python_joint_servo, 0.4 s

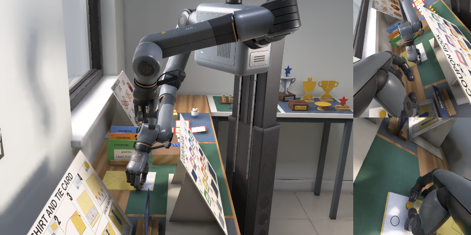R joints 5 24 -56 86 -3 -36 34, 443 -37 2, 0 0 -100, 86 52 0, 4, tips 17 31 107, 25 58 109, 6 44 65, -13 42 58. L joints 85 69 -90 99 124 -67 -76, 540 205 334, 8 19 -98, 37 91 21, 10, tips 17 -28 107, 26 -65 109, 6 -44 74, -13 -40 67. Torso joints 830. Base. Camera 1070 1074 717, -55 -77 -32, -82 58 1
right.servo_j([0.093, 0.410, -0.971, 1.493, -0.045, -0.636, 0.600])
right.gripper.move(0.004)
right.move_thumb(0.017, 0.031, 0.107)
right.move_index(0.025, 0.058, 0.109)
right.move_middle(0.006, 0.044, 0.065)
right.move_ring(-0.013, 0.042, 0.058)
left.servo_j([1.487, 1.211, -1.567, 1.726, 2.161, -1.163, -1.321])
left.gripper.move(0.010)
left.move_thumb(0.017, -0.028, 0.107)
left.move_index(0.026, -0.065, 0.109)
left.move_middle(0.006, -0.044, 0.074)
left.move_ring(-0.013, -0.040, 0.067)
torso.move(0.830)
base.move(0.000, 0.000, 0.000)

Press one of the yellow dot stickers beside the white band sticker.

right.servo_j([0.091, 0.409, -0.971, 1.491, -0.048, -0.636, 0.601])
right.gripper.move(0.008)
right.move_thumb(0.017, 0.028, 0.107)
right.move_index(0.025, 0.062, 0.110)
left.servo_j([1.487, 1.210, -1.566, 1.725, 2.162, -1.163, -1.321])
left.gripper.move(0.011)
left.move_thumb(0.018, -0.027, 0.107)
left.move_index(0.026, -0.066, 0.109)
